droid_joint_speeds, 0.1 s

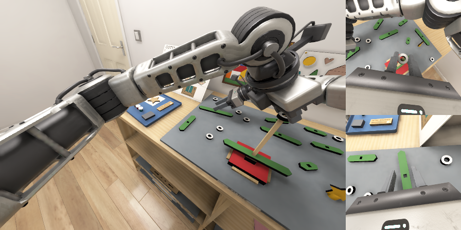R joints 98 38 -126 55 -18 50 -78, 629 -225 55, 30 64 -71, 90 -43 0, 42. L joints 88 -10 -67 88 -103 69 14, 340 -262 234, 8 -71 -70, -99 -11 0, 27. Torso joints 366. Base. Head 1 39. Camera 125 1 400, 77 1 -63, 1 -100 0

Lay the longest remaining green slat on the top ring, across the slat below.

[-0.12, -0.02, 0.05, -0.08, 0.01, -0.02, -0.08, 0.62, 0.00, 0.00, 0.00, -0.01, 0.00, 0.00, -0.01, 0.85, 0.000, 0.000, 0.000, 0.00, 0.00, 0.00]
